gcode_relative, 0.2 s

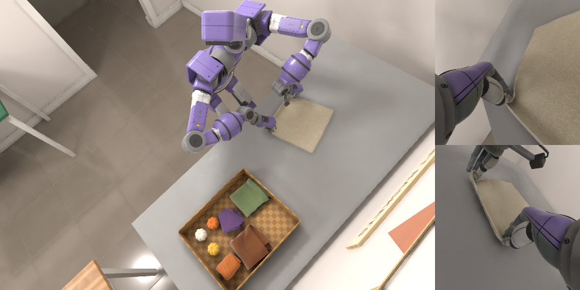R 352 -124 28, -1 0 -100, 78 63 0, 0, tips 15 41 125, 21 54 127, 3 54 127, -13 47 122. L 356 112 31, -22 11 -97, -47 -88 0, 0, tips 12 -37 125, 17 -53 126, 3 -51 126, -13 -47 122. Base. Camera 758 -675 1311, -40 22 -89, 77 61 -19

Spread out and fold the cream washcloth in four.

T1 G91 G1 X3.6 Y0.3 Z0.9
T2 G91 G1 X4.5 Y-0.1 Z0.0 A0.0 B0.0 C0.0 S0.0
M100 (base) -2.7 0.0 0.0
